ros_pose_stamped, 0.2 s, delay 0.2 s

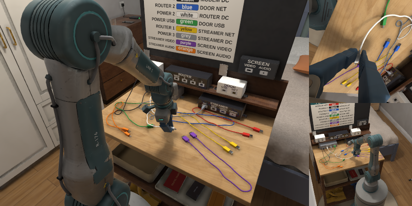R 438 -36 84, 26 -3 -96, 95 17 25, 10. Base. Camera -169 -275 645, 74 37 -56, 41 -91 -5
pose: {position: {x: 0.4376, y: -0.0360, z: 0.0840}, orientation: {x: 0.640, y: 0.757, z: 0.073, w: 0.112}}
gripper: {position: 0.0099}
base: {forward: 0.0000, left: 0.0000, turn_left: 0.000}

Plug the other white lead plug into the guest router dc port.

pose: {position: {x: 0.4648, y: 0.0342, z: 0.1126}, orientation: {x: 0.441, y: 0.889, z: 0.094, w: 0.084}}
gripper: {position: 0.0066}
base: {forward: -0.0002, left: 0.0001, turn_left: 0.000}
